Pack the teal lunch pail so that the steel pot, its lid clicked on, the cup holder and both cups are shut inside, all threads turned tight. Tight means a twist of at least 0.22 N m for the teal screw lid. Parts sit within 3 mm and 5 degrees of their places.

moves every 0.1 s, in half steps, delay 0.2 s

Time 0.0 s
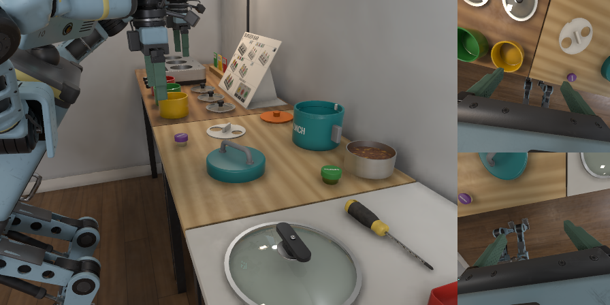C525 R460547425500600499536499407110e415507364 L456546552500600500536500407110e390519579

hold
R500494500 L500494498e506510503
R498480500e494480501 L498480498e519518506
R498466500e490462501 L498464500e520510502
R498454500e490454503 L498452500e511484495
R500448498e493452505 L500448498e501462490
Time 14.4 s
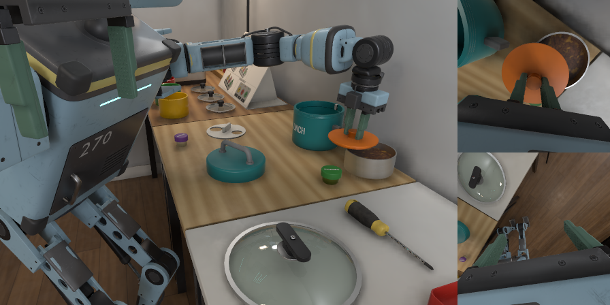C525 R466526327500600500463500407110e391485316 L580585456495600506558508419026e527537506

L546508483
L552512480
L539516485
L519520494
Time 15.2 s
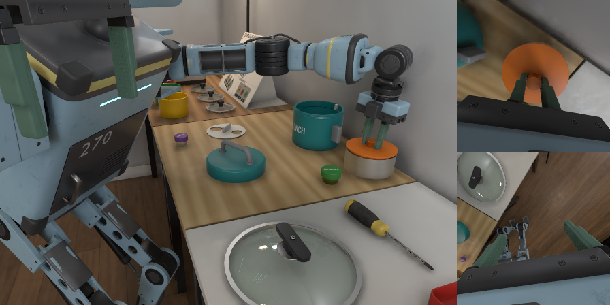C525 R466526327500600500463500407110e391485316 L591591451495600506558508419026e529540488

L500524500e498506500
L500528500e500508500
L500530500e500508500
Le500510500
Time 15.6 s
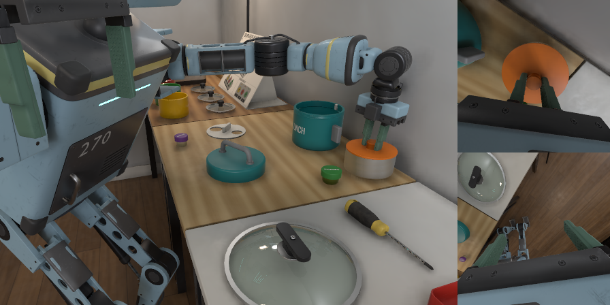C525 R465526327500600500463500407110e391485316 L591592451496600506558507419026e529540488

hold
hold
L500516500
L500504500
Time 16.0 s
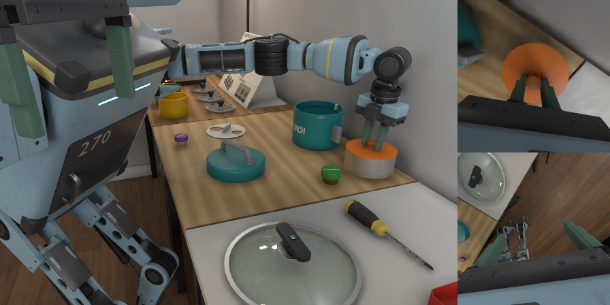C525 R465526327500600500463500407110e391485316 L591592451496600506558507419026e529540488

L500490500
L500474500
L500450500
L498430504500498498500
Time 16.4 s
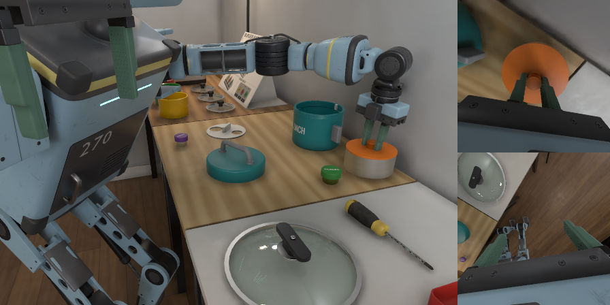C525 R466526327499600500463500407110e390485316 L592591451495600506558508419026e529540489

L495414511500494498500
L490406519500494500500
L485408530500494500500
L481416543500494500500e491454543
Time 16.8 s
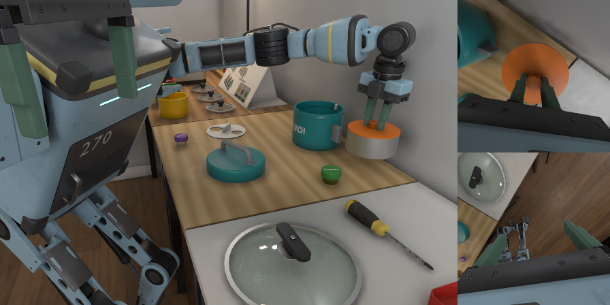C525 R466526327500600500463500407110e390485316 L591576453495600506560508420026e528533489

L474428557500492500500
L468442568500492500500
L463458577500494500500
L461474583500494500500e475488596
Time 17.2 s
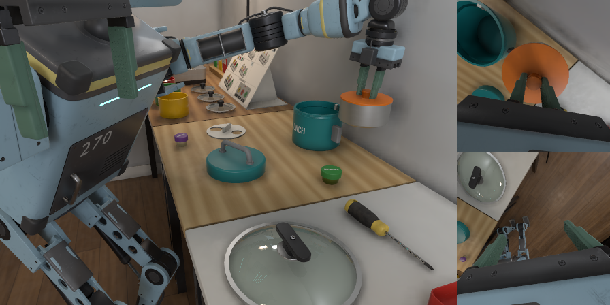C525 R466526327500600500463500407110e391485316 L587560462495600506563508423026e526524499

L461494583500494502500e470494592
L464508575498494502500e471504582
L472514556e475510563
L482514534e483510540
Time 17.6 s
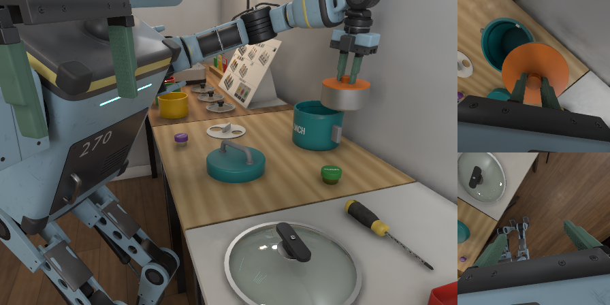C525 R466526327500600500463500407110e391485316 L579555480495600506567508426026e521522519

L491506513
L498500502
hold
hold
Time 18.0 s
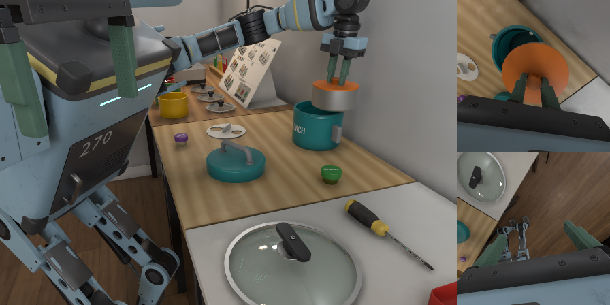C525 R466526327500600500463500407110e390485316 L574558488494600505568507427026e517524529

L491498511
L483500526
L473504541
L467510546
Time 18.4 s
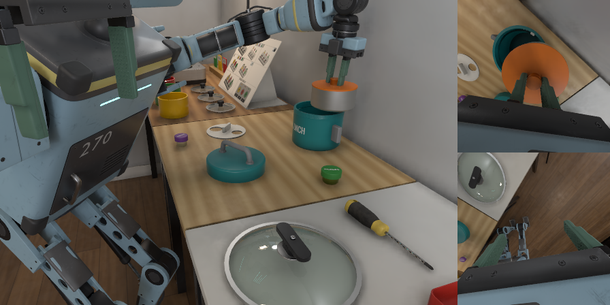C525 R466526327500600500463500407110e390485316 L574559489494600505568508427026e517524530

L476530537
L486550520
L495562507
L498564502e495516511
